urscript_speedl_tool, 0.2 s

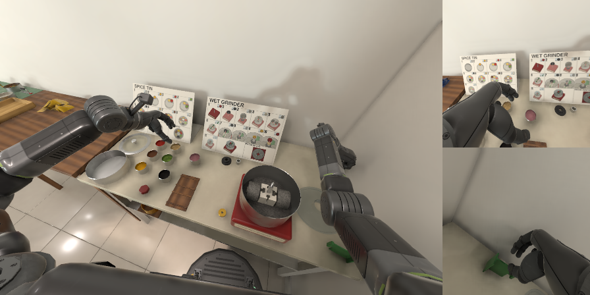R 551 567 412, 21 97 -11, 94 -23 -25, 19, tips 15 30 124, 23 64 125, 6 64 125, -10 40 66, -21 39 59. L -198 379 431, 47 88 7, 14 0 -99, 72, tips 15 -3 124, 24 -90 125, 7 -90 125, -10 -40 66, -22 -39 59. Base. Head 7 47. Camera 661, 0 73 68, 100 0 0

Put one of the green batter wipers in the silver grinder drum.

speedl(in_tool([0.005, -0.019, 0.087, 0.00, 0.00, 0.00]), a=5) # right
rq_move(202) # right
set_thumb([0.000, 0.000, 0.000]) # right
set_index([0.000, 0.000, 0.000]) # right
set_middle([0.000, 0.000, 0.000]) # right
set_ring([0.000, 0.000, 0.000]) # right
set_little([0.000, 0.000, 0.000]) # right
speedl(in_tool([0.000, 0.000, 0.000, 0.00, 0.00, 0.00]), a=5) # left
rq_move(65) # left
set_thumb([0.000, 0.000, 0.000]) # left
set_index([0.000, 0.000, 0.000]) # left
set_middle([0.000, 0.000, 0.000]) # left
set_ring([0.000, 0.000, 0.000]) # left
set_little([0.000, 0.000, 0.000]) # left
set_base([0.000, 0.000, 0.00])
set_head([0.00, 0.00])
